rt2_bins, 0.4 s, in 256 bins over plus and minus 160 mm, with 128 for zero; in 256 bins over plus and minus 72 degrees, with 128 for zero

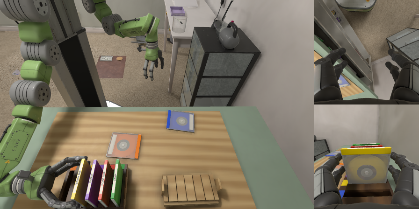R 501 -510 117, 87 50 0, 50 -87 -1, 111, tips 18 -64 147, 18 63 146, -18 63 146, -18 -64 146. L 423 119 102, 10 1 -99, 0 100 1, 100, tips 18 59 147, 18 -58 147, -18 -59 147, -18 59 147. Base. Camera 770 -545 662, -29 60 -75, 88 47 4

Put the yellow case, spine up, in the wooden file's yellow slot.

0 128 128 120 128 128 128 61 127 128 128 129 127 129 129 128 128 129 128 129 128 128 128 128 128 128 51 128 128 128 128 128 128 128 128 128 128 128 128 128 128 128
